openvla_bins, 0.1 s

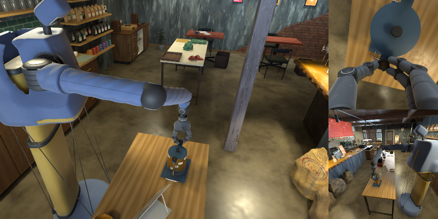R 119 219 1455, -2 85 53, -100 -3 1, 20, tips 0 -23 176, 15 22 177, -15 18 176. Base. Camera 1146, 3 -85 -53

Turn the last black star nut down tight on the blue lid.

128 128 128 127 158 146 9 128 128 128 128 128 128 128 128 128 128 128 128
